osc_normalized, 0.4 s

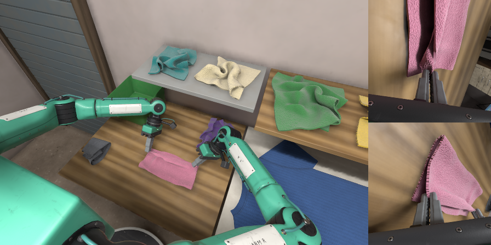R 531 -192 32, -38 50 -78, -58 53 62, 3. L 514 39 34, -62 -1 -78, -78 1 62, 4. Base. Camera 119 -328 808, 60 27 -75, 41 -91 -1

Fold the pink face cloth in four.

[0.000, -0.003, -0.002, 0.000, 0.000, 0.000, 0.64, 0.000, 0.000, 0.000, 0.000, 0.000, 0.000, 0.64, 0.000, 0.000, 0.000]
